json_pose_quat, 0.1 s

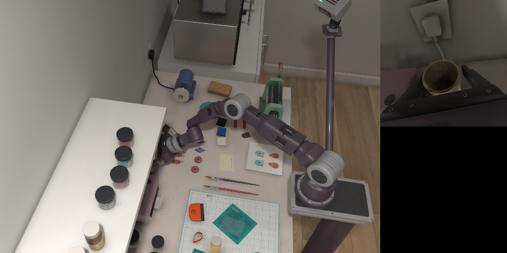R 744 -154 64, 82 14 -55, 17 -99 0, 96. Camera 428 708 1304, 9 -65 -76, -99 -16 2
{"arm": {"position": [0.744, -0.154, 0.064], "rotation": [0.042, -0.878, -0.074, -0.472], "gripper": 0.096}}

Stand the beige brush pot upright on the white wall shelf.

{"arm": {"rotation": [0.042, -0.877, -0.075, -0.472], "gripper": 0.056}}
